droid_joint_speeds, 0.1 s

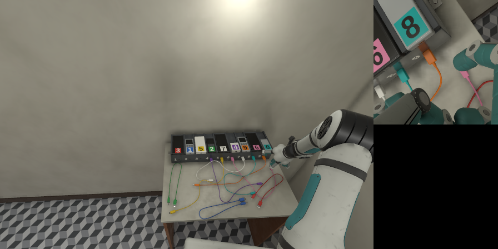R joints 27 47 99 -122 -20 -88, 663 -227 113, 46 9 -88, -87 -13 -47, 39, tips 0 28 100, 41 -13 138, 16 22 108, -16 22 108, -40 -13 137. Torso joints 791. Base. Camera 25 195 922, 72 8 -69, 11 -99 0

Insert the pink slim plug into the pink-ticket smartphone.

[0.02, 0.30, -0.42, -1.33, -0.20, 1.18, 0.75, 0.000, 0.000, 0.000, 0.018, -0.006, 0.011, 0.000, 0.000, 0.000, 0.000, 0.000, 0.000, -0.022, -0.006, 0.011, 0.000, 0.000, 0.000, 0.00]
